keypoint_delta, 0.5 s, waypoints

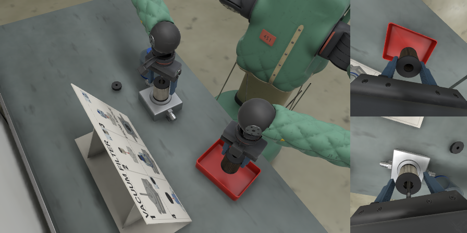R 23 787 668, 0 100 0, -85 0 53, 76. L 242 777 401, 0 100 0, 80 0 -60, 54. Camera 897, 7 82 56, 100 -9 0

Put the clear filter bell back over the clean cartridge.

R498432511 L501500500491499506506499495
